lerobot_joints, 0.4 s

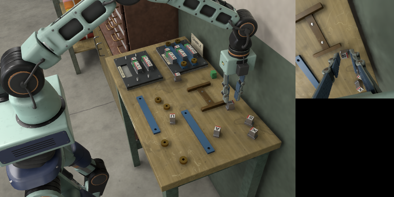R joints -2 58 -19 66 18 60 81, 656 -85 919, -1 0 -100, 99 -16 -1, 30. Torso joints 409. Base. Camera 182 -706 1622, 19 71 -68, 94 -34 -9
{"j1.pos": -2.1, "j2.pos": 57.6, "j3.pos": -18.7, "j4.pos": 65.8, "j5.pos": 18.5, "j6.pos": 59.8, "j7.pos": 81.3, "grip.pos": 22, "t1.pos": 408.6, "forward.pos": 0.0, "left.pos": 0.0, "turn_left.pos": 0.0}

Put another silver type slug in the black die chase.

{"j1.pos": -1.9, "j2.pos": 58.6, "j3.pos": -18.5, "j4.pos": 66.5, "j5.pos": 18.9, "j6.pos": 58.1, "j7.pos": 81.4, "grip.pos": 22, "t1.pos": 408.6, "forward.pos": -0.2, "left.pos": 0.1, "turn_left.pos": 0.0}
